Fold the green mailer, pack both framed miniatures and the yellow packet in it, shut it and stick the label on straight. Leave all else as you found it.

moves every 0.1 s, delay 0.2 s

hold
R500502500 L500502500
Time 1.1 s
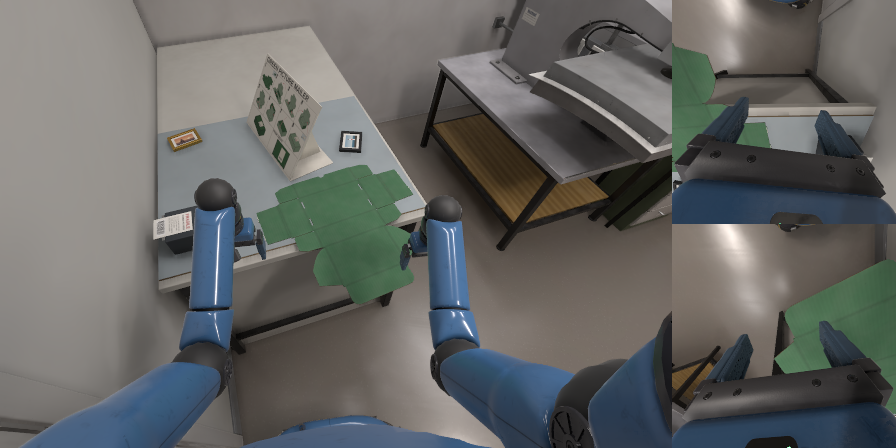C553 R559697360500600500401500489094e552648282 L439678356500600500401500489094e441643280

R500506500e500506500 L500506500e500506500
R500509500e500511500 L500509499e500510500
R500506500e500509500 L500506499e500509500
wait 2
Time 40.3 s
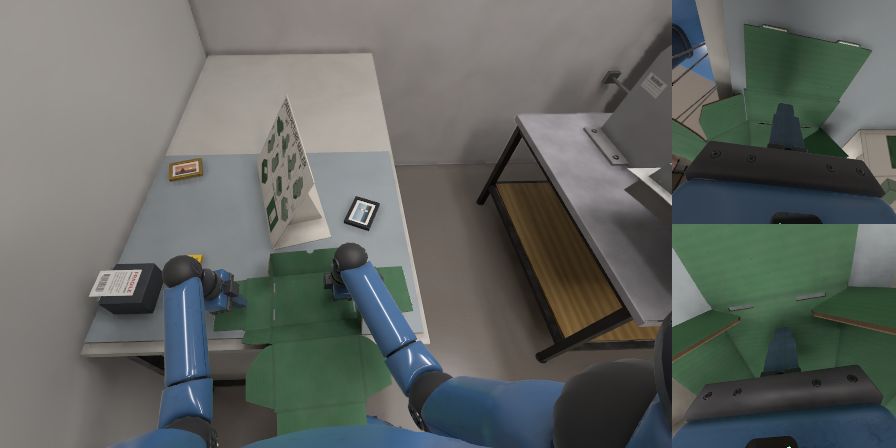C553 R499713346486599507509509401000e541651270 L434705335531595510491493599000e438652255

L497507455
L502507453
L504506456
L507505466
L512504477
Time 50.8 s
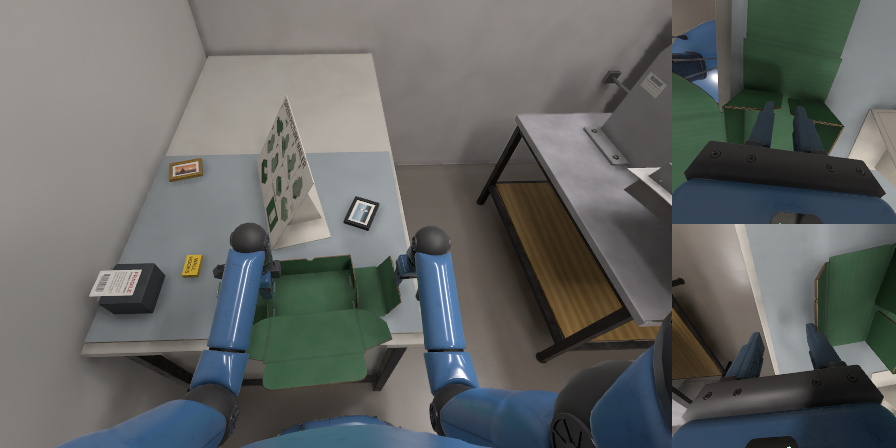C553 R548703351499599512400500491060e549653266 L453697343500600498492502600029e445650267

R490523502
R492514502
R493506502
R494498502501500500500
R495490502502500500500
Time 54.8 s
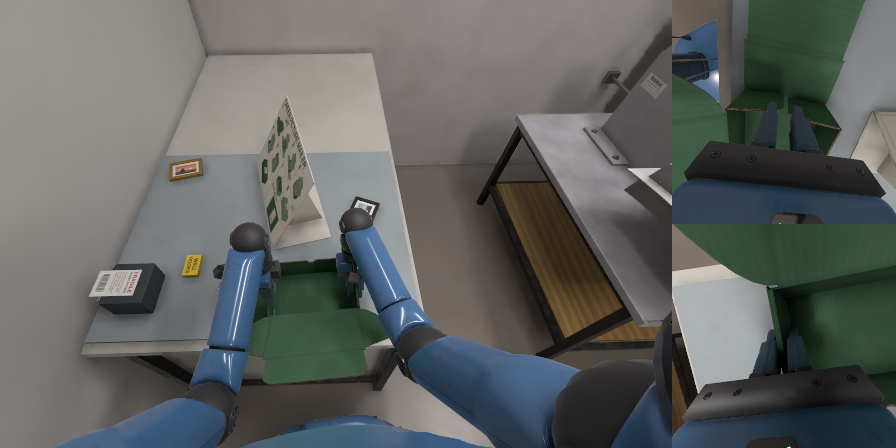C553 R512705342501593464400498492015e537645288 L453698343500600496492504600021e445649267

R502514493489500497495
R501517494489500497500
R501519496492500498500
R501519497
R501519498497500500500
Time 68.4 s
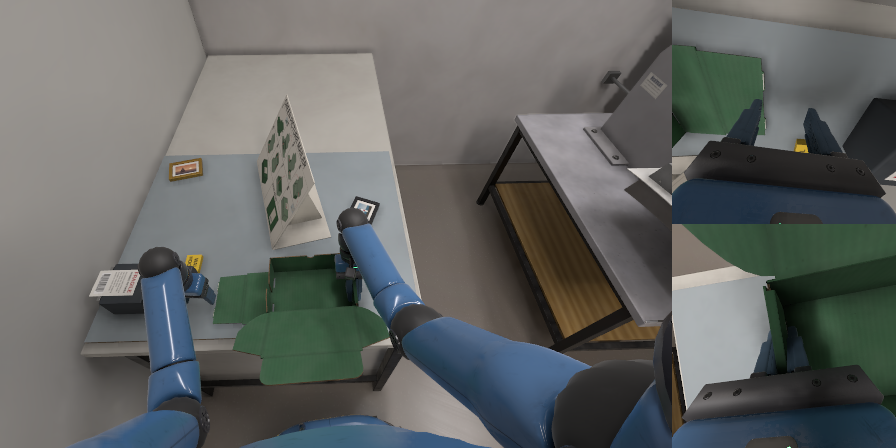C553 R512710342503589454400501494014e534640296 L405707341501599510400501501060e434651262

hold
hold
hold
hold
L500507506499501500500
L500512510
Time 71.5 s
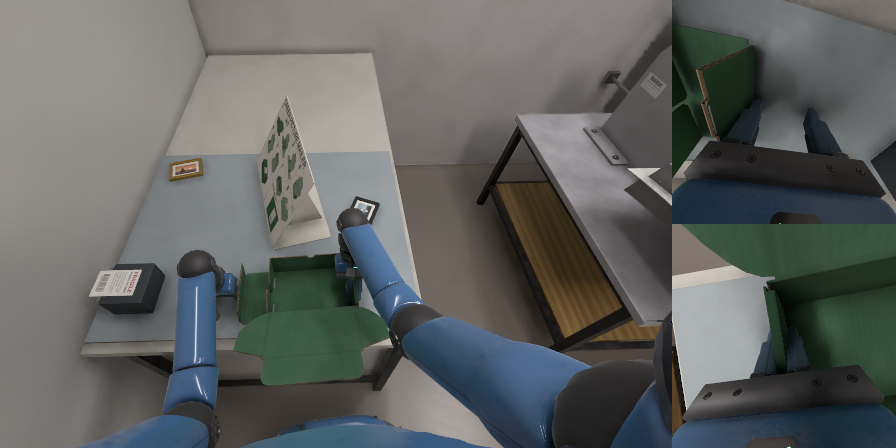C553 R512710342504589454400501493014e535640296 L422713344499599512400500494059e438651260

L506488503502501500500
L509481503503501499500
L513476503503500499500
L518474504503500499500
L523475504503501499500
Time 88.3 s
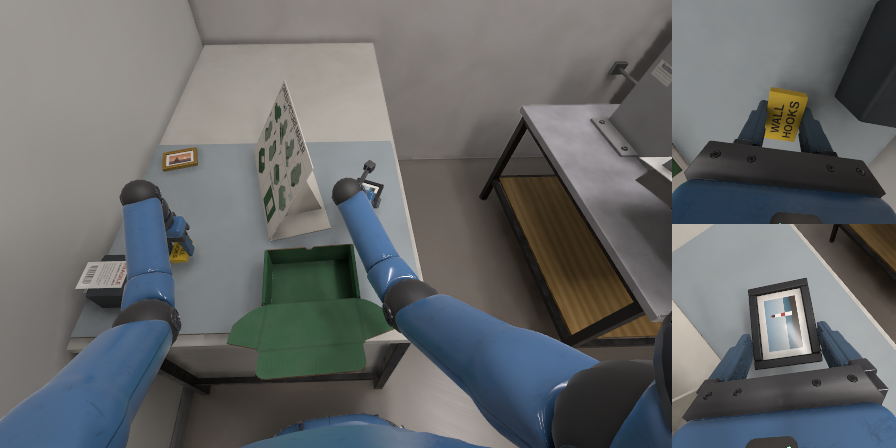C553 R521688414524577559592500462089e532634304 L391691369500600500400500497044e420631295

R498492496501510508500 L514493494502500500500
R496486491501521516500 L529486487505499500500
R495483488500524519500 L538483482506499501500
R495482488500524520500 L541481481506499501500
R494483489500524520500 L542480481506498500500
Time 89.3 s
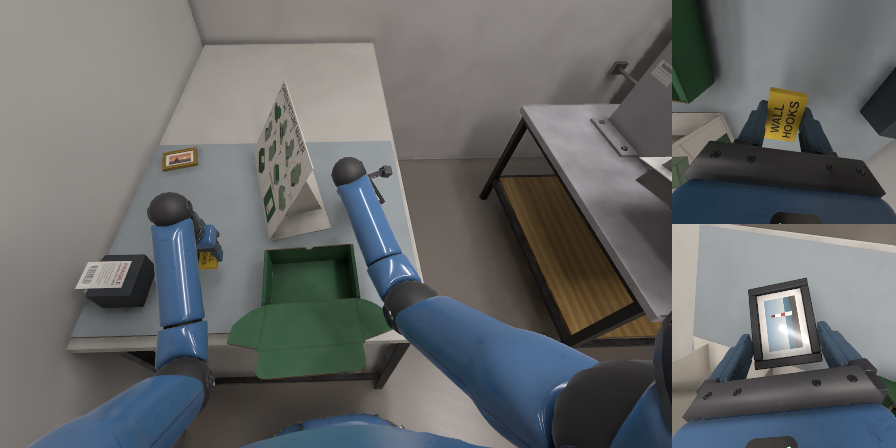C553 R516676406516587546543536417089e532634303 L419678357498599516400499494044e435646273

R497487485500524520500 L514493493
R498490484500524519500
R498491484500524519500
R498492483499524519500
R500492480496525517500 L500500500
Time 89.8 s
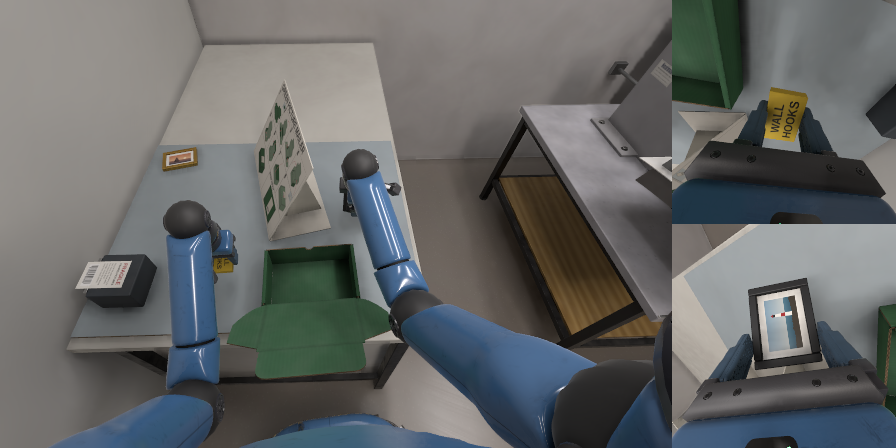C553 R514670398503591542487542410089e534638300 L430673352498598521400499493044e439649267

R501493478492526515500
R501492478491526515500
R501493478490525515500
R499494479490525515500
R497495479490526515500
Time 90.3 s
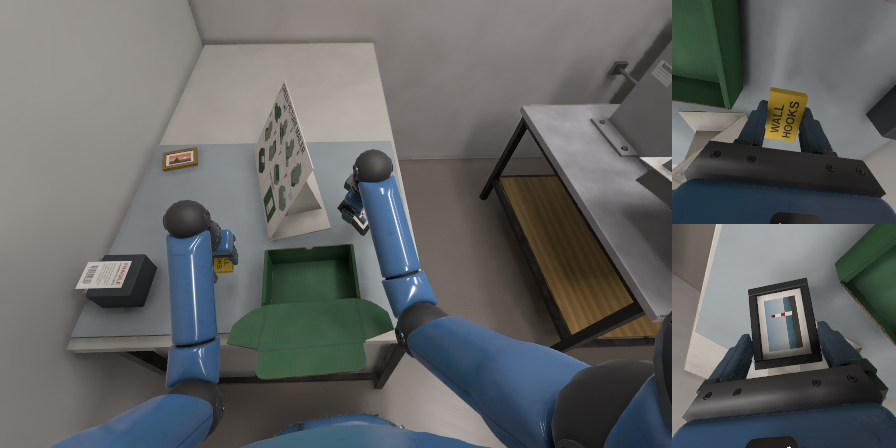C553 R514665387493593535436523427089e537641295 L430673352498598521400500493044e439649267

R494496480490525515500
R492498481490525515500
R489500482491526515500
R487501483491526515500
R485502484490525515500
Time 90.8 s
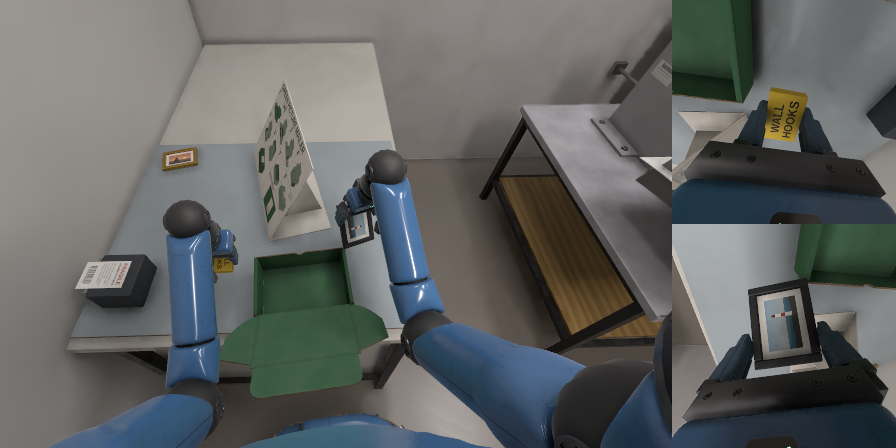C553 R512663376480595524407489465089e540643292 L430673352498598521400500493044e439649267

R483503485490525515500
R482504484488525513500
R482504484486525511500
R481507483483524510500
R482506482482523509500
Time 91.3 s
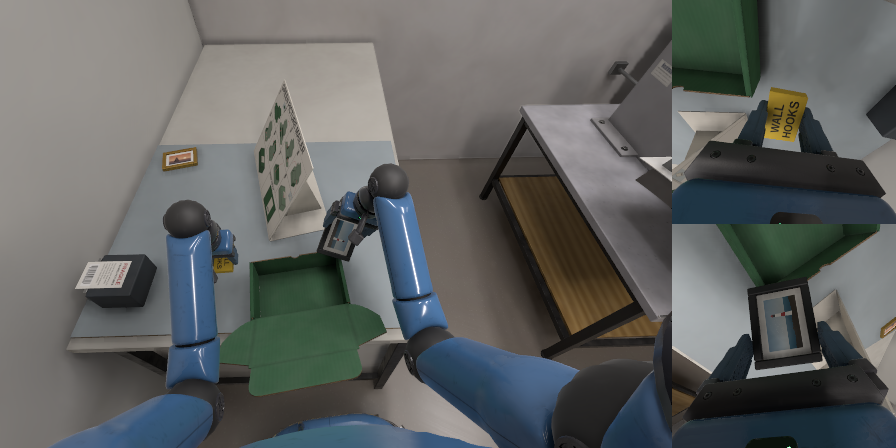C553 R503664368465592520409462516089e541646286 L430673352498598521400500493044e439649267

R481505482481523508500
R481505482480523508500
R481505483480523509500
R482504483481523509500
R482503483481523508500
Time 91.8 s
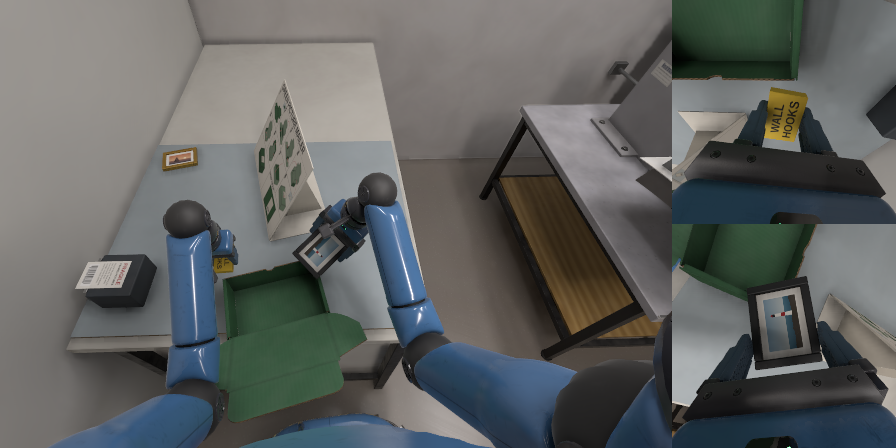C553 R493668358456590506434463566089e540647284 L430673352498598521400500493044e439649267

R482504483480522508500
R483506485480522509500
R485509486481522508500
R487515488486517506500
R489523491492511504500
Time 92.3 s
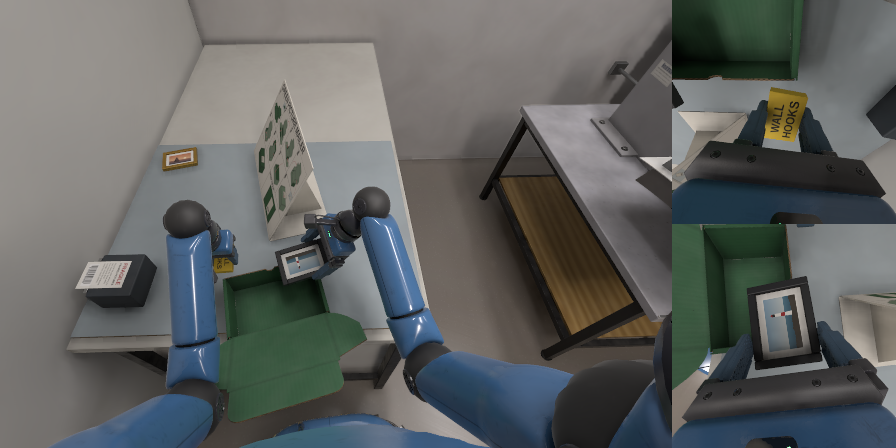C553 R484670350444583497470483594089e540648279 L430673352498598521400500493044e439649267

R494533495496505502500
R498540498
R501543499
R502548498
R499502505499500500500 L499503506
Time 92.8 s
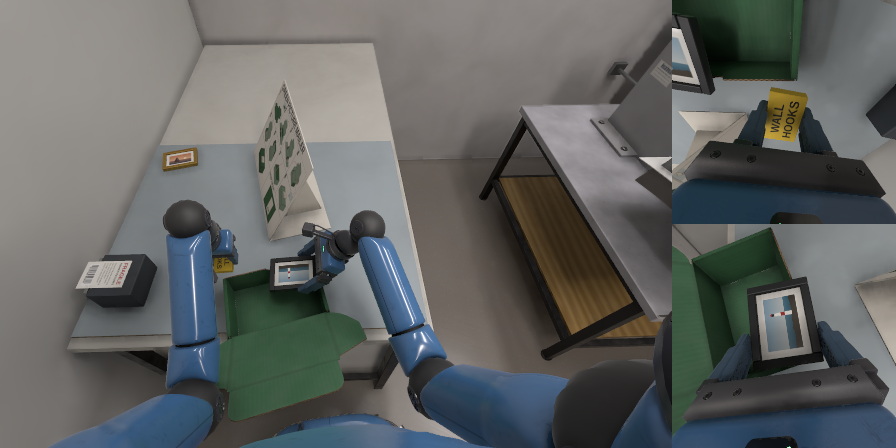C553 R477682347435576496493499600090e541650275 L430673352498598521400500493044e439649268

hold
R496503507
hold
hold
hold
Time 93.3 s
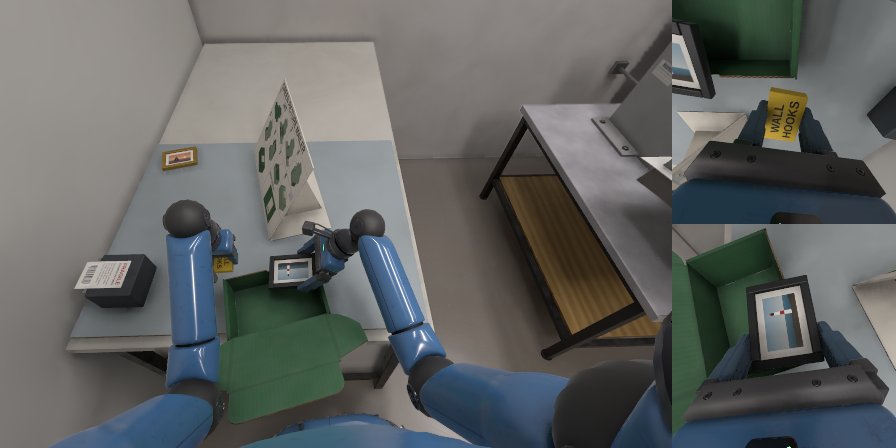C554 R477681347435575496493499600090e541650273 L430674351498598520400500493044e440649266

hold
R500497501
R500490501
R499482499
R497478496501499500500
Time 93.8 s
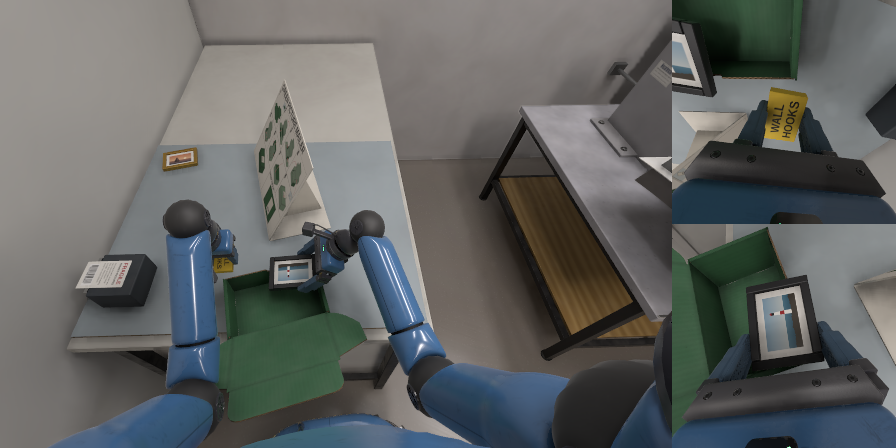C553 R477681347435576496493499600090e541650275 L430673352498598521400500493044e439649268

R490484489501497500500
R483493483500495500500
R478498478499494499500
R475500476500493499500
R474500475500493500500
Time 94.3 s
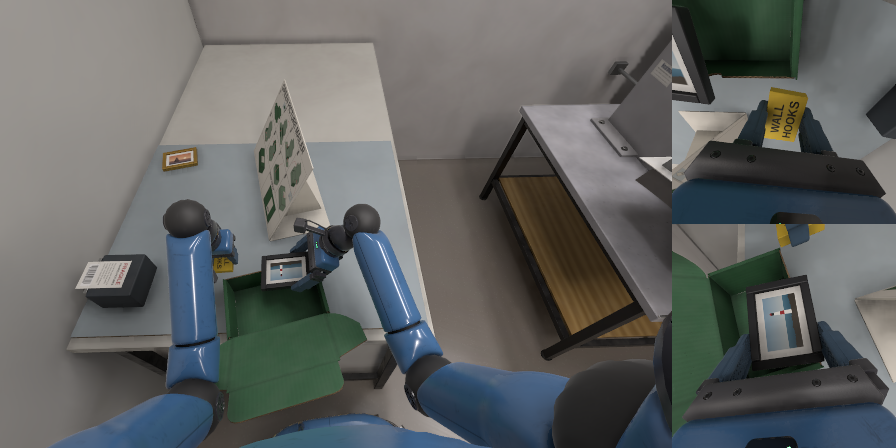C553 R473674343435576494489499599090e539650275 L430673352498598521400500493044e439649268

R475499475500493500500
R479499478500494500500
R484499483500495500500
R491500491
hold
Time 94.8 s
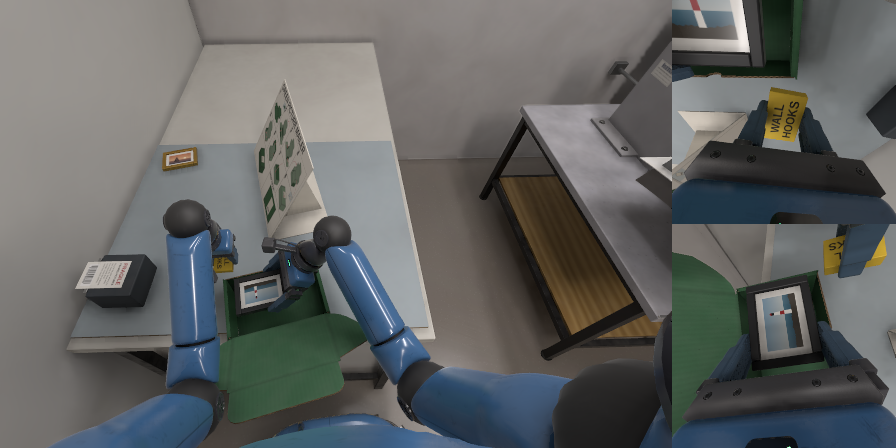C553 R459674330438577486477499597090e536650273 L430673352498598521400500493044e439649267

R500499500
hold
R500500500
R500504503499500500500
R499508506
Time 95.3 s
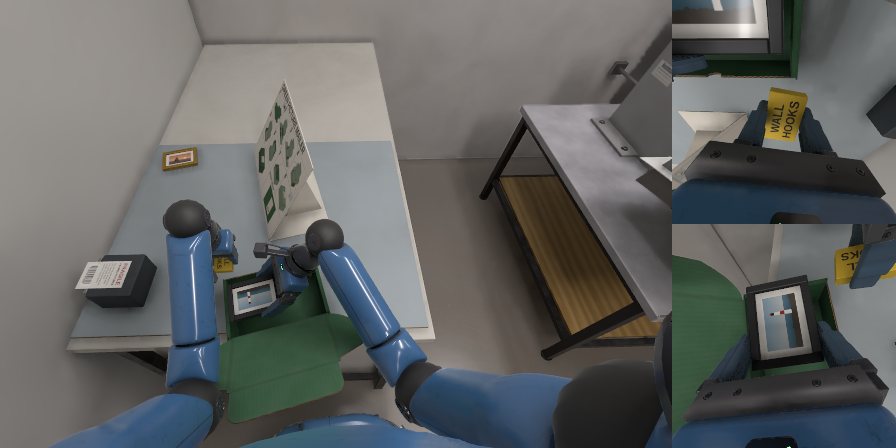C553 R457674328438577484474499597090e535650272 L430673352498598521400500493044e439649267

R499517505
R500525502500500501500
R501530500
R501531500
R500529499
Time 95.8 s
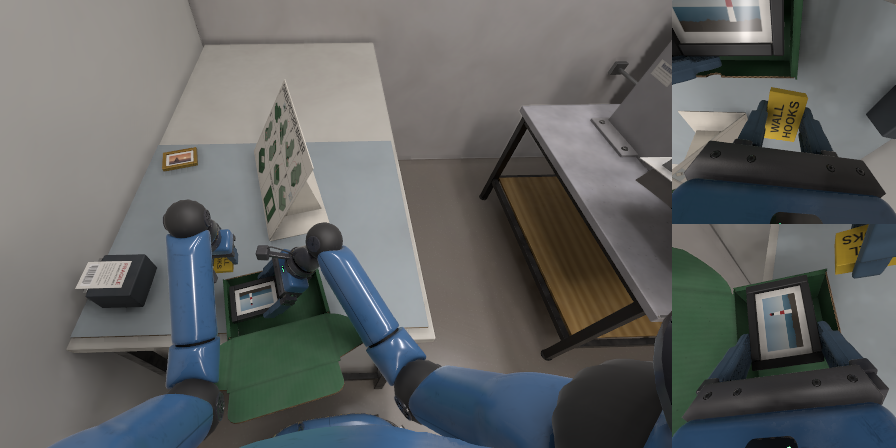C553 R457681330438576483474500597090e535650273 L430673352498598521400500493044e439649267

R500525499
R500519500
R501513500
R501507500
R500503500500500500510
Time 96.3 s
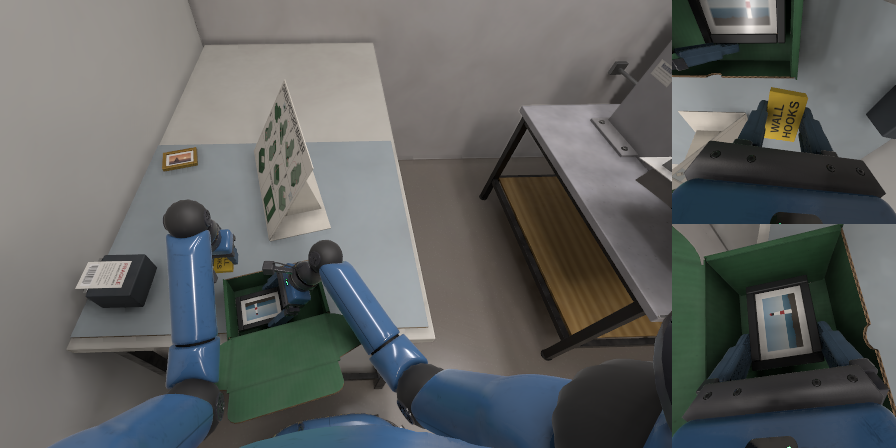C553 R456696330437576483474500597090e536650272 L430673352498598521400500493044e439649267

R500501500
hold
hold
hold
hold
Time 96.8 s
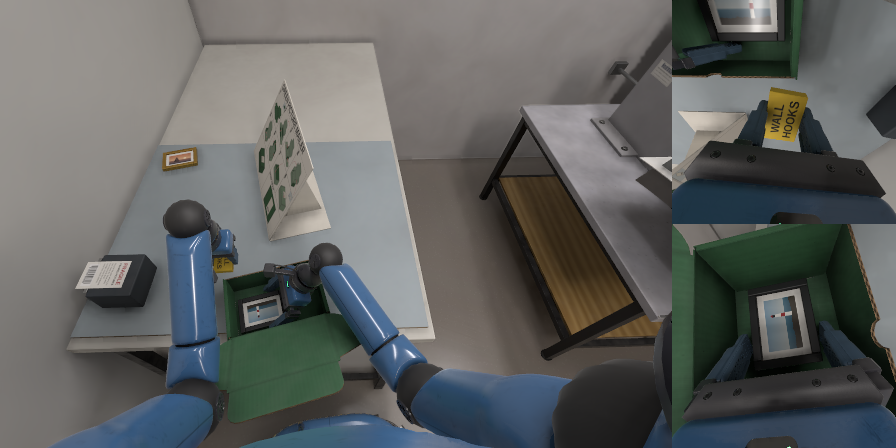C553 R457698330438576483474500597094e536650272 L430673352498598521400500493044e439649267

R500494499
R500487499
R500476500
R500467500
R500464500
R500466500500500500460
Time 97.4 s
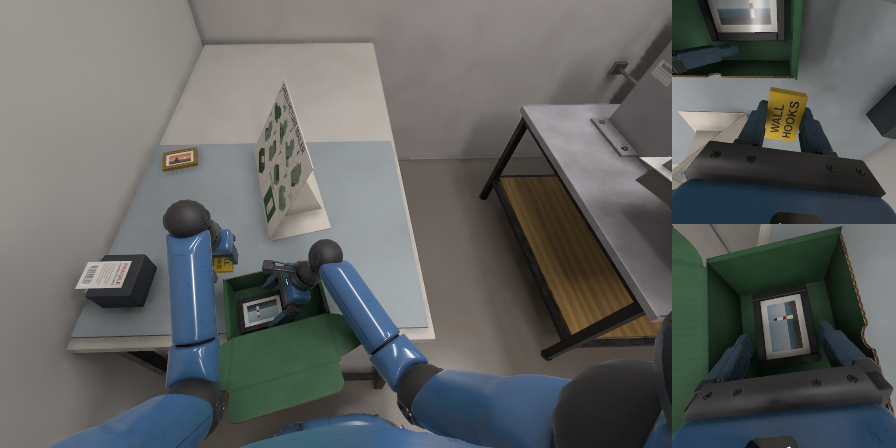C553 R457692330438576483474500597094e536650272 L430673352498598521400500493044e439649267

R501471503500500499460
R502477508500500497460
R505486517502500493500
R509494525503499489461
R512498532504500485500
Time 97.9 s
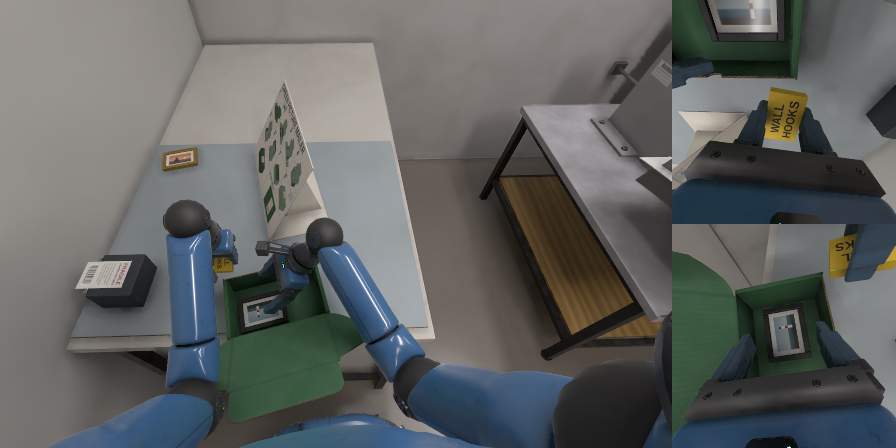C553 R457675331439578484475500597079e534649275 L430673352498598521400500493044e439649267

R514500536505500483500
R512501532504500486500
R509502524503500489500
R506507514502500493500
R503510506
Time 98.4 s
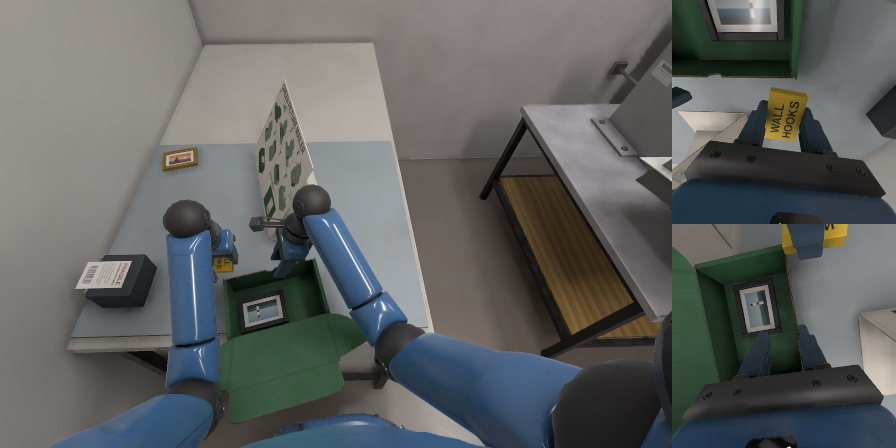C553 R464674348461591489474500597040e527642288 L430673352498598521400500493044e439649267

R501508501
hold
R500500500
hold
R500501500500500500488
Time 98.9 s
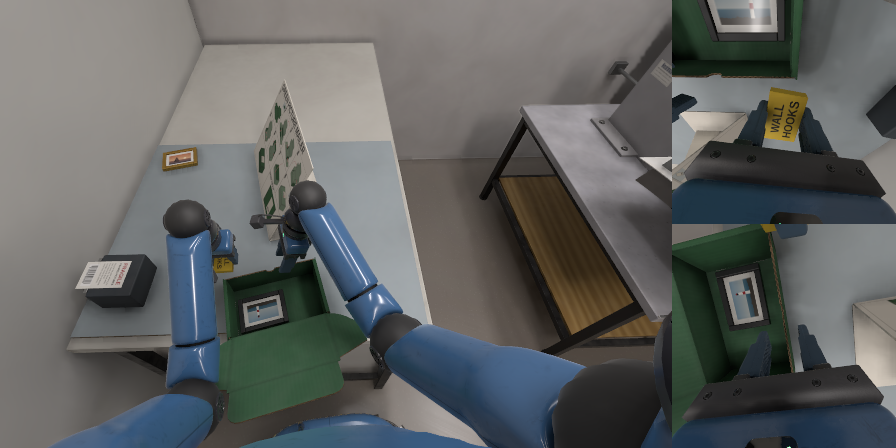C553 R465678352466594491474500597040e525640291 L430673352498598521400500493044e439649267

R500507500
R500514500
R500520500
R500523500
R501521500
R501515500
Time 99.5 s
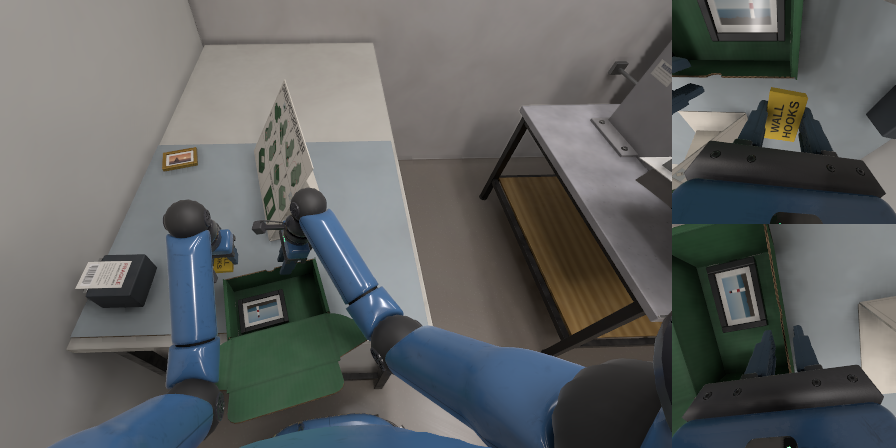C553 R465685352467594490474501597028e525641290 L430673352498598521400500493044e439649267

R500507500
hold
hold
R500499499501500500472
hold
hold
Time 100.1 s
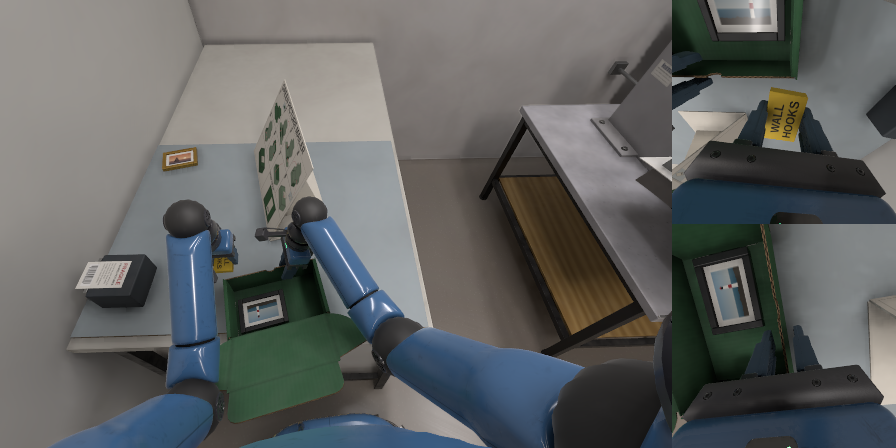C553 R465690352466594491474501597028e526641289 L430673352498598521400500493044e439649267

R500500500
hold
hold
R501500500
R503500502500501500500
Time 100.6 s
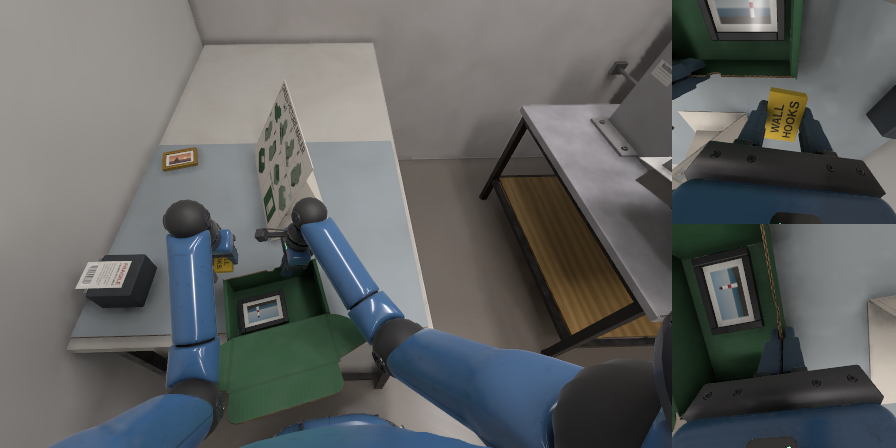C553 R465690352467594491474500597007e526642289 L430673352498598521400500493044e439649267

R505500505
R510500509500501500500
R515500514500502500500
R518500517499503500500
R520500519499503500500
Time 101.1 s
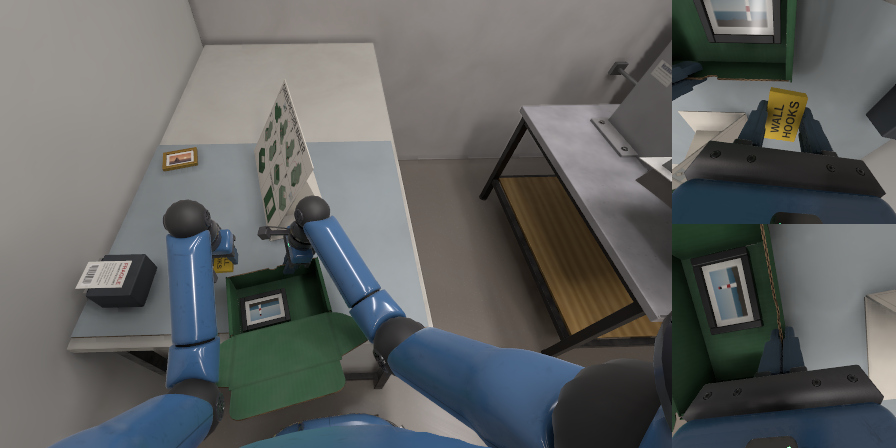C553 R468690354467594492476500597007e527641290 L430673352498598521400500493044e439649267

R521499519500503500500
R521499519501504500500
R518499517500503500500
R515500515500502500500
R511500510500502500500
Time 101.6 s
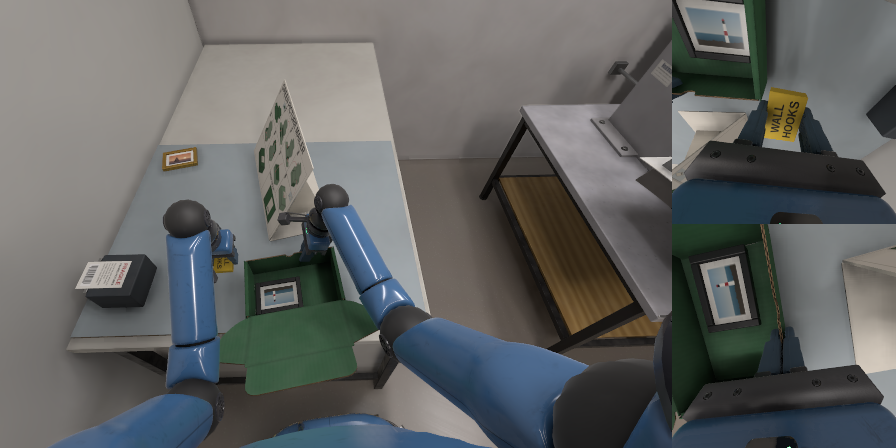C553 R478690364466594494482500598007e530640294 L430673352498598521400500493044e439649267

R507499506500501500523
R504499503
hold
hold
hold
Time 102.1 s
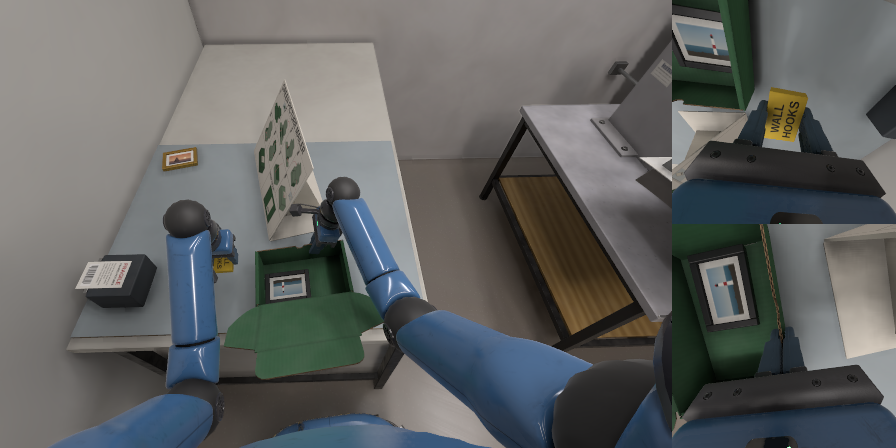C553 R484690369466594494485501599007e532638297 L430673352498598521400500493044e439649267

hold
hold
hold
R500484499
R501469499501500500510
R506466498502498499500
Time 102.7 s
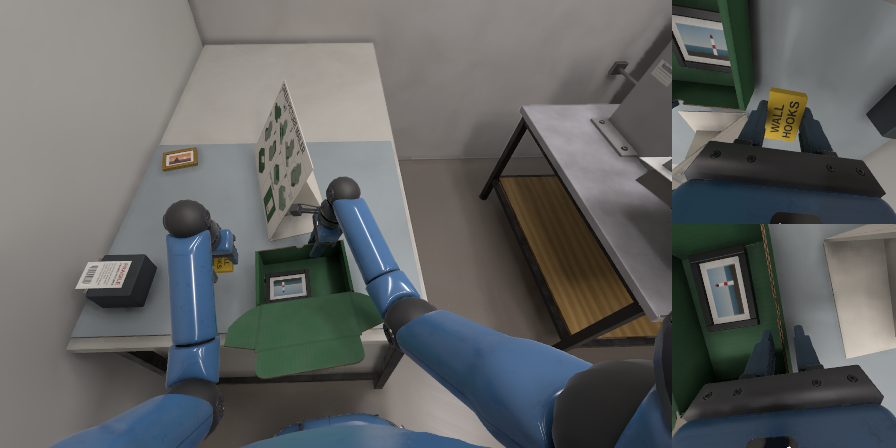C553 R484689369466594494485501599030e532638297 L430673352498598521400500493044e439649267

R511472496503495498500 L503500500
R517480497508487496500 L517500502499499500500
R522488497513480494500 L532500504498499499500
R525493496515477493500 L543499505498499498500
R527495496516477492500 L549499506497499498500
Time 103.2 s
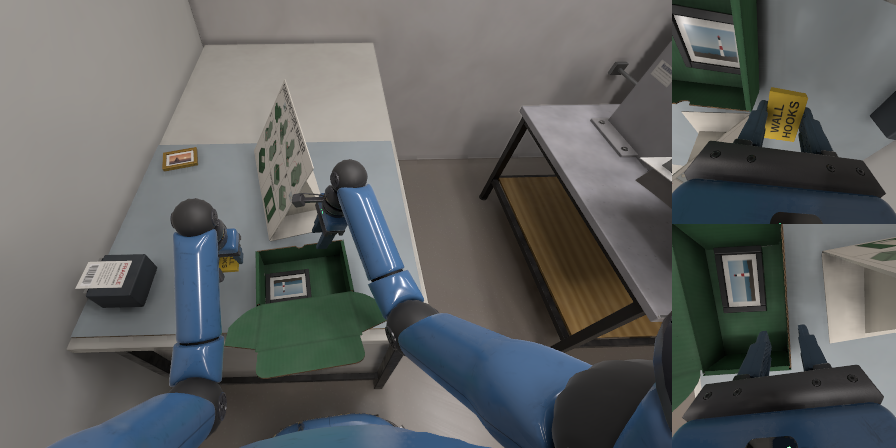C553 R489675368471596499471492595040e533639296 L435673353498598520400500492044e440649268

R528495496516477492500 L551500506497498499500
R528495496515477492500 L550500506497498499500
R527495496515477493500 L549500506497499498500
R527494496515476493500 L550500506497499498500
R527494496515476492500 L550500505498498498500
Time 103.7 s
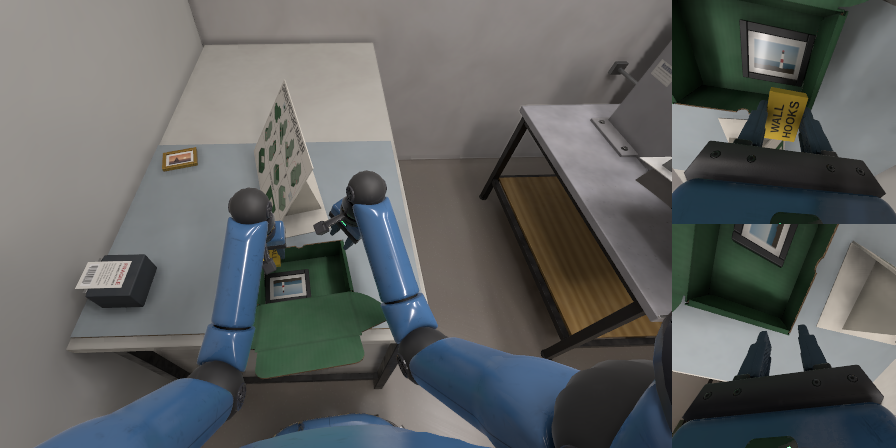C553 R504672365481597518432474568040e537645286 L461674356500599514401501489044e448646274

R526494496516477492500 L549500505498498498500
R526494496516477492500 L542503505497499498500
R526494496516477492500 L534507504497499498500
R526494496515477492500 L523516502497499499500
R525493496515477492500 L514525501497500500500
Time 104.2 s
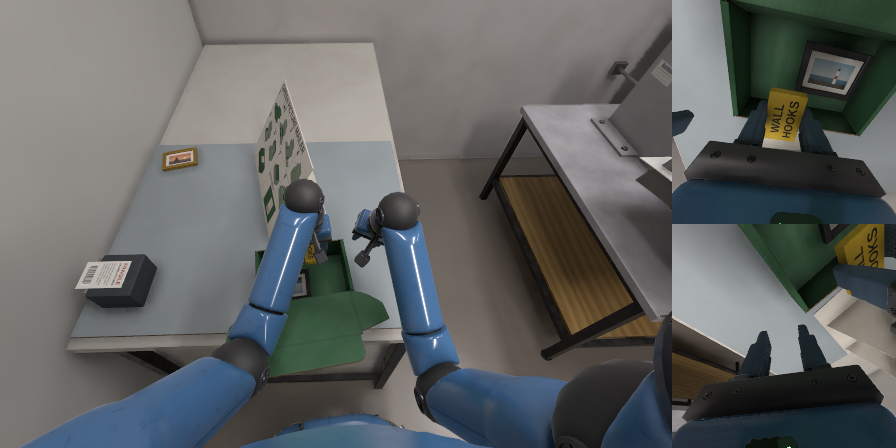C553 R519668363482591538407472523040e544651273 L486675358502600509401504486044e458641281

R524493496515477493500 L506533500497500501500
R521494496514479493500 L501537499496500501500
R513497497509487496500 L500535499496500501500
L499528499498500501500
L499520499
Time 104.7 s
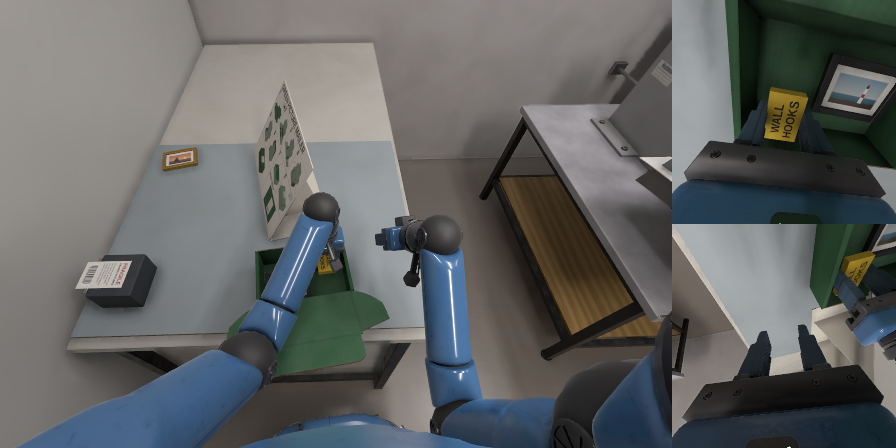C553 R531665361475581553404485478040e549653259 L492691358501600501401501485044e461639283

L499513499
L500507500500500500500
L500503500500500500508
hold
hold
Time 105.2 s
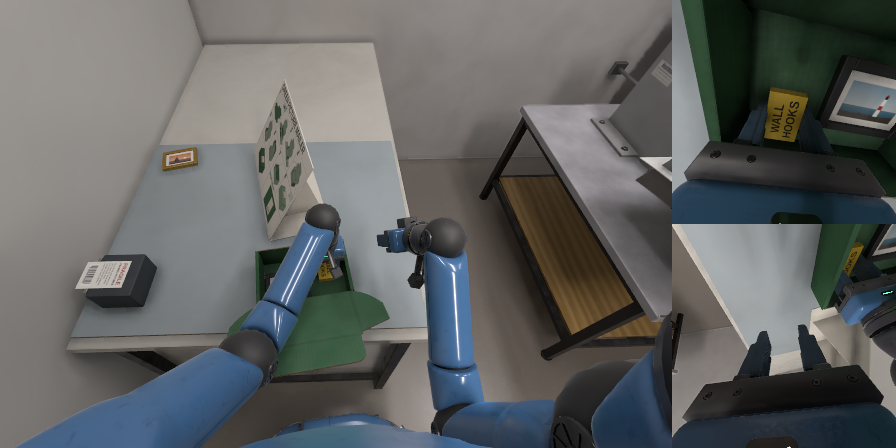C553 R532665360475581553404486476040e549653258 L492700358500600500401500485044e461639284

L500500500
hold
hold
hold
L500494500
L500486499
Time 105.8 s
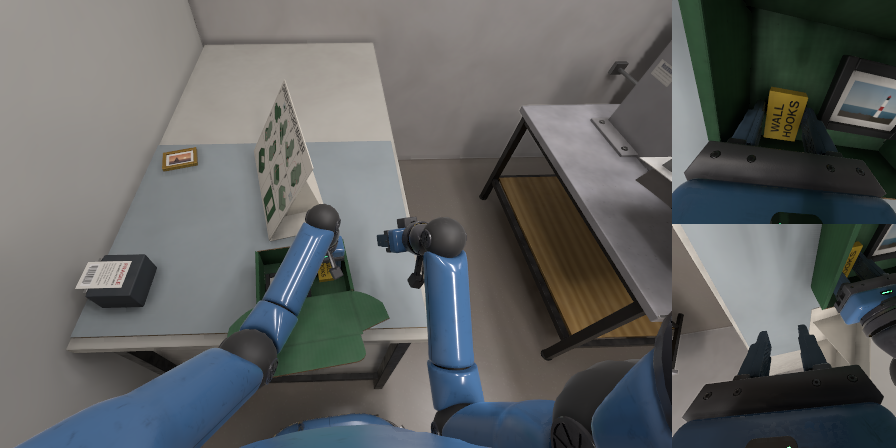C553 R532665360475581553404486476040e549653258 L492700358500600500401500485052e461639284

L500475500
L500467500
L497464503503496502500
L492466506505492505500
L485472505506491506500
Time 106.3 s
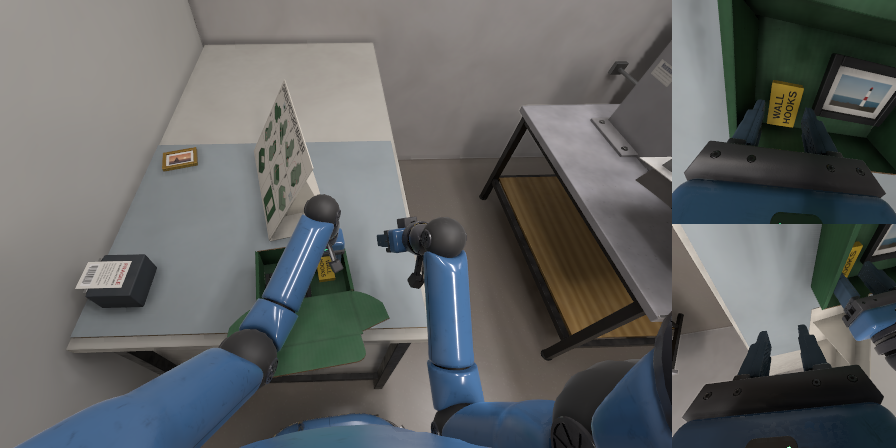C553 R532665361475581553404486476040e549653258 L492690358500600501401500485052e461639284

L478478503507491506500
L467484501508490506500
L458487499509488506500
L451489497509488507500
L448488496509487508500
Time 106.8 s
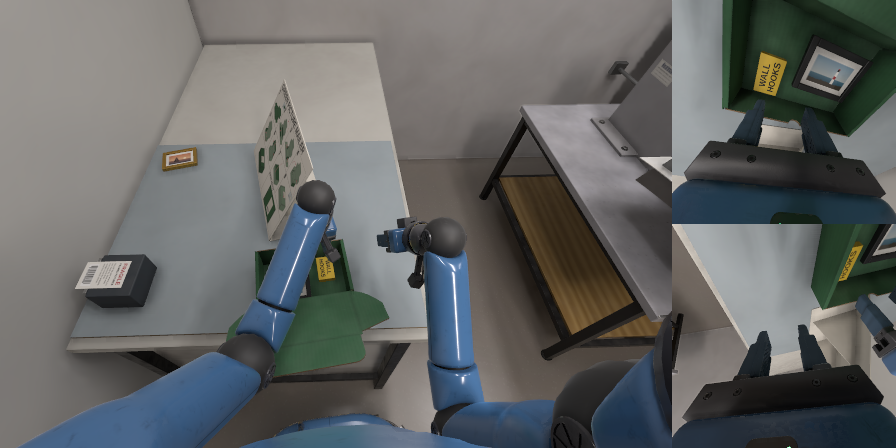C553 R532665360474581553404486476040e549653258 L481676360489599512405494468052e459641282

L448487493510487508500
L450486490510487508500
L452486485510486508500
L453485480510486508500
L454484477510487509500
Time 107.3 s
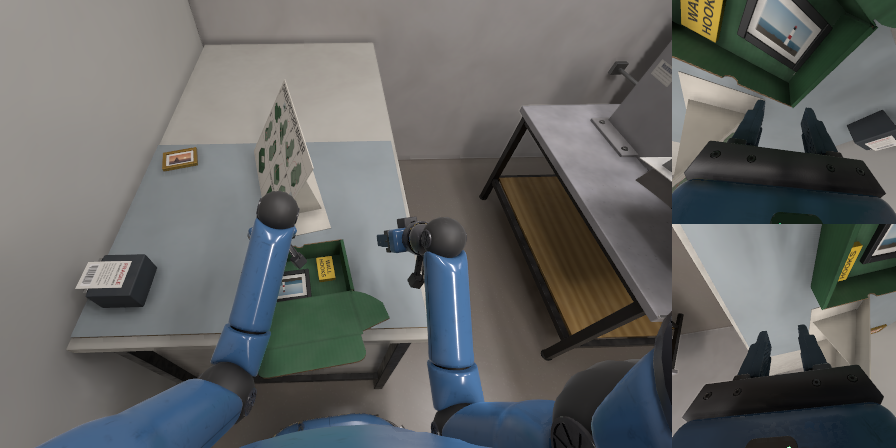C553 R532665360475581553404486476040e549653258 L454669358472593525417490445052e452647272

L455483476510487509500
L455483475510487508500
L456484474510487508500
L456484475510487508500
L457483475510487508500
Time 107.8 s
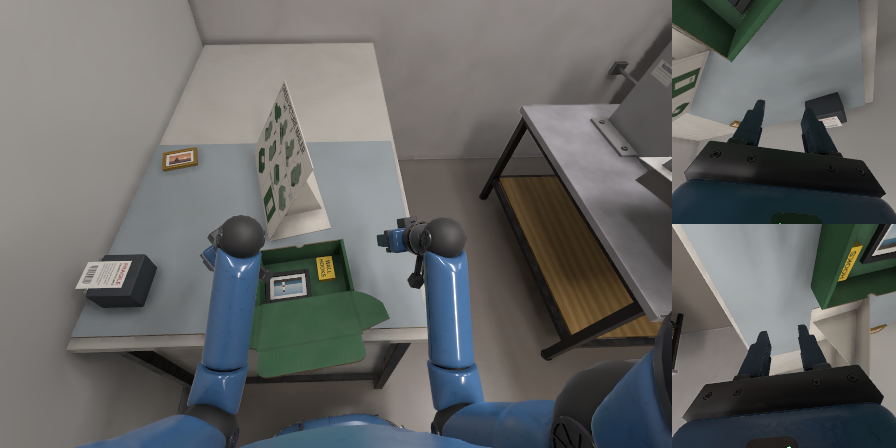C553 R532665361475581553404486476040e549653258 L429660346452581533435492424052e446652257

L461485477509488507500
L467487481507489506500
L480492489504494504500
L494498497501498502500
L500500500
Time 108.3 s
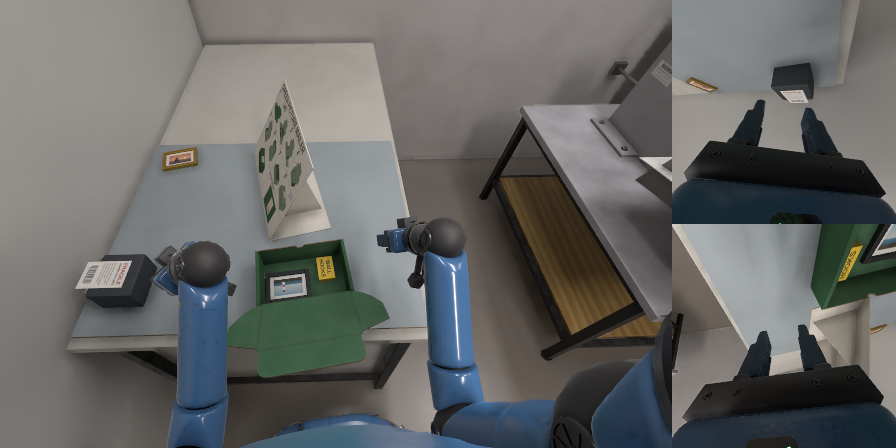C553 R532665361475581553404486476040e549653258 L406652333435568533455500411052e443653246

hold
hold
B499503494
B497509484
B495517473
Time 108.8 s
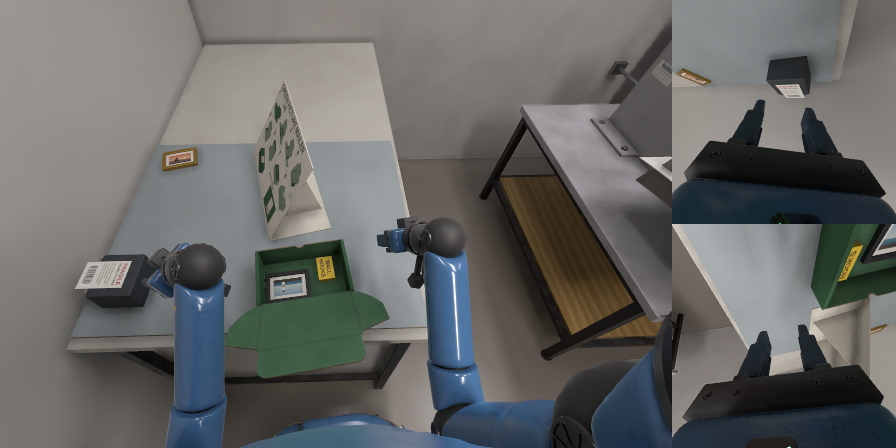C553 R532665360475581553404486476040e549653258 L405651332433567532456500410052e442653245

B493523463
B492529454
B490534445
B489539437
B489542431
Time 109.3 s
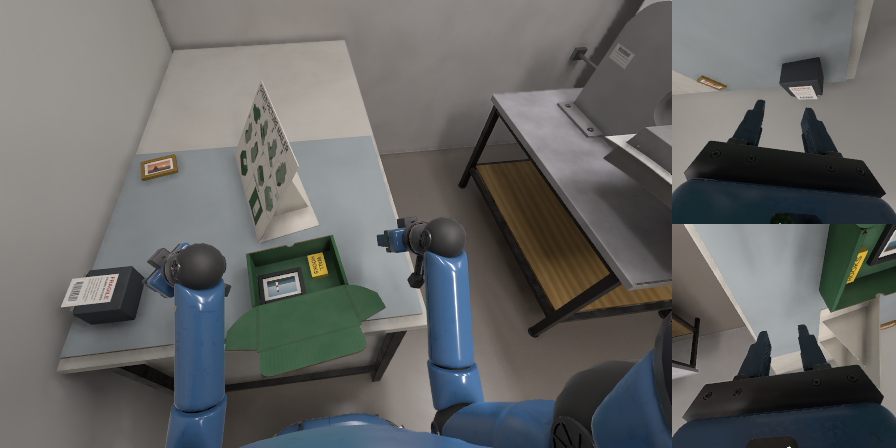C553 R531665360474581553404485476040e549653258 L405651332433567532456500410052e442653245

B489545427
B488547424
R499500501500500499500 B488548422
R499499500 B488548422
B488547424
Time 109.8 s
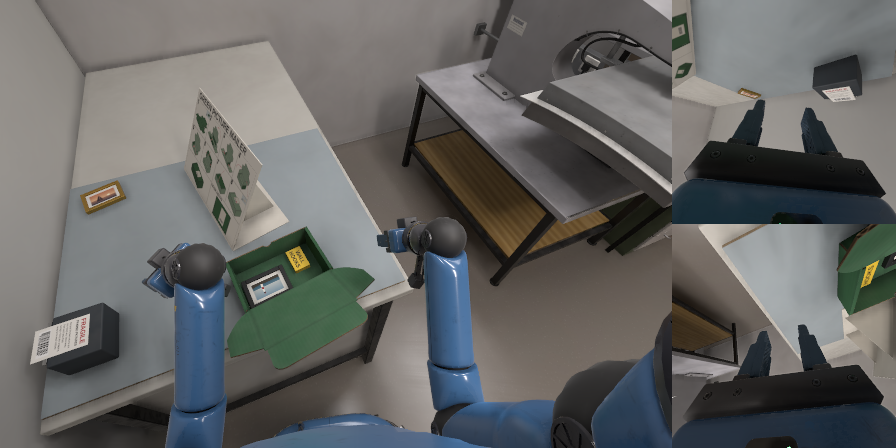C553 R531665361474581553404485476040e549653258 L405651332433567532456500410052e442653245

B488544427
B489541432
B490537438
B491533446
B492528455
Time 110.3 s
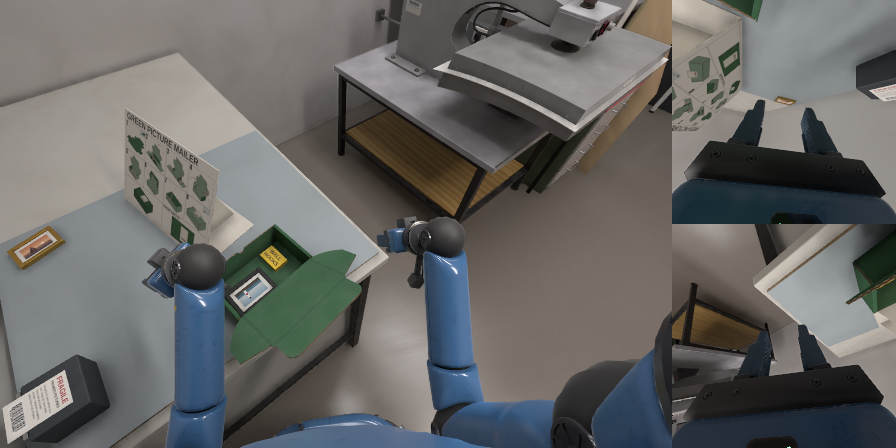C553 R532665361475581553404486476040e550653259 L405651332433567532456500410052e443653245

B493522465
B495515474
B497508485
hold
L502500501
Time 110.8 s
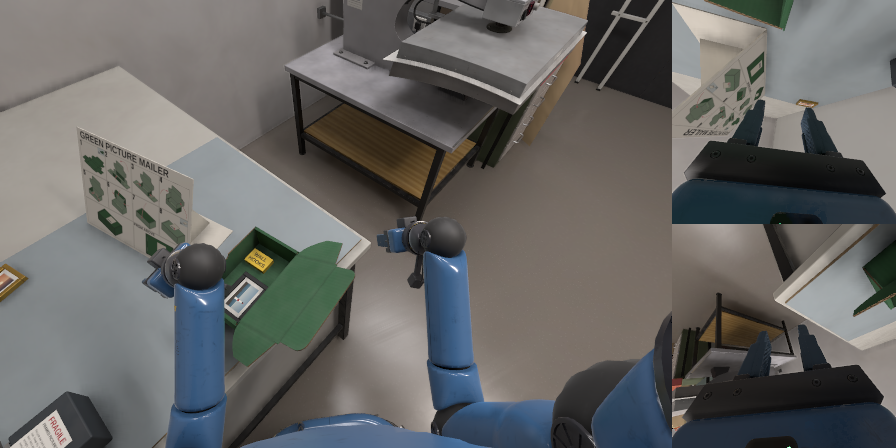C553 R532665361475581553404487476040e550653258 L405651332433567532456500410052e444653245

hold
hold
hold
hold
hold
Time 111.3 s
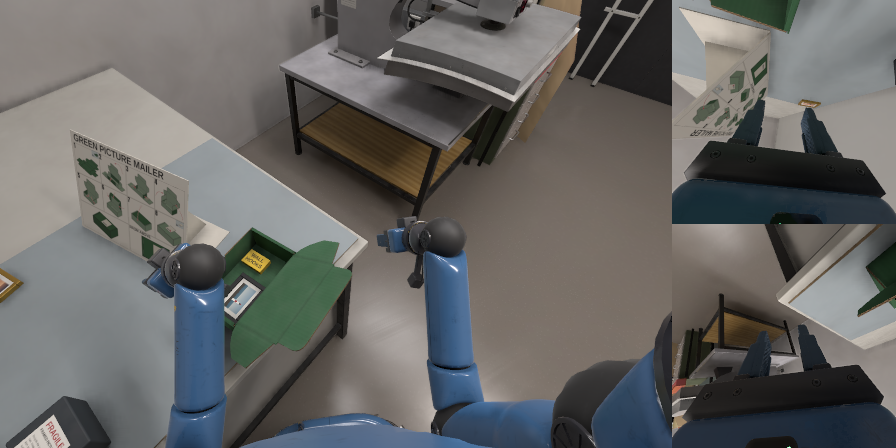C553 R531665360475581553404486476040e549653258 L404651332433567532456500410052e442653244

hold
hold
L482499501500500500508
L462499502
L451499503
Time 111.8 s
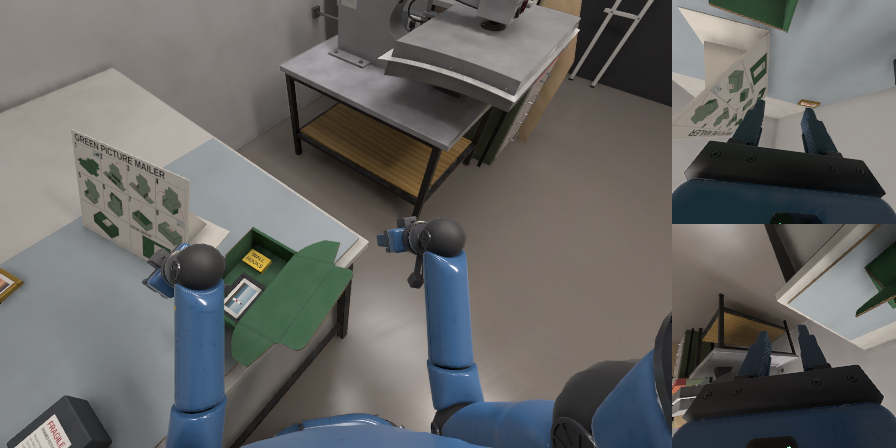C553 R532665361475581553404486476040e549653258 L405652332433567532456500410052e443653245

L447499504
L445498504
L446498504
L446497504
L446497503
